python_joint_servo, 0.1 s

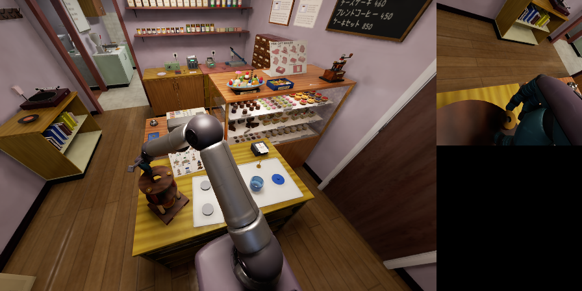R joints -16 49 23 80 -20 19 -2, 592 358 323, -1 -2 -100, 71 70 -2, 20, tips 16 22 124, 15 71 125, 6 43 74, -10 40 65, -22 39 60. Torso joints 909. Base. Camera 21 131 978, 68 -22 -70, -30 -95 0
arm.servo_j([-0.277, 0.853, 0.397, 1.403, -0.347, 0.329, -0.037])
arm.gripper.move(0.020)
arm.move_thumb(0.016, 0.022, 0.124)
arm.move_index(0.015, 0.071, 0.125)
arm.move_middle(0.006, 0.043, 0.074)
arm.move_ring(-0.010, 0.040, 0.065)
arm.move_little(-0.022, 0.039, 0.060)
torso.move(0.909)
base.move(0.000, 0.000, 0.000)

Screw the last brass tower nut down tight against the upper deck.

arm.servo_j([-0.003, 1.056, 0.826, 1.249, -0.355, 0.588, -0.676])
arm.gripper.move(0.014)
arm.move_thumb(0.016, 0.027, 0.124)
arm.move_index(0.015, 0.066, 0.125)
